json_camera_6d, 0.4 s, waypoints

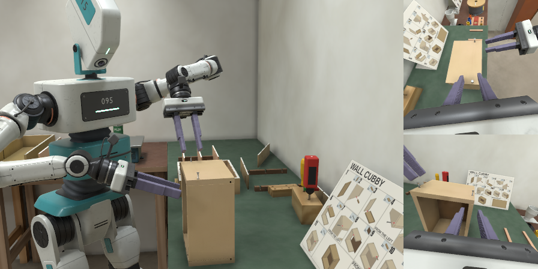R -71 149 1073, 94 29 18, 13 19 -97, 40. L -32 40 1243, 20 90 -38, -95 8 -30, 41. Base. Camera 577, -2 -98 -20
{"right": {"position": [-0.071, 0.149, 1.073], "rotation": [0.319, -0.937, -0.141, 0.129, 0.190, -0.973], "gripper": 0.040}, "left": {"position": [-0.032, 0.040, 1.243], "rotation": [0.244, -0.419, -0.875, -0.950, 0.079, -0.303], "gripper": 0.041}, "base": [0.000, 0.000, 0.000]}

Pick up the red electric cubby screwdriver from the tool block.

{"right": {"position": [-0.071, 0.149, 1.073], "rotation": [0.320, -0.937, -0.142, 0.129, 0.191, -0.973], "gripper": 0.040}, "left": {"position": [0.028, 0.012, 1.257], "rotation": [0.416, -0.473, -0.777, -0.846, 0.111, -0.521], "gripper": 0.066}, "base": [0.000, 0.000, 0.000]}
